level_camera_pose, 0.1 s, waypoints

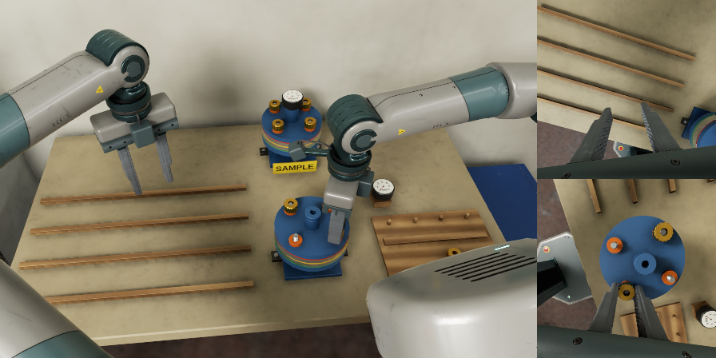R 124 704 531, 0 100 0, 31 0 95, 26. L -223 626 590, 0 100 0, 86 0 51, 50. Camera 1688, -1 73 69, 100 1 0
R531676383500600500531500595026 L444656397500600500586500551050

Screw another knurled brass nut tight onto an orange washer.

R531676383500600500592500539014 L444656398500600500587500550050
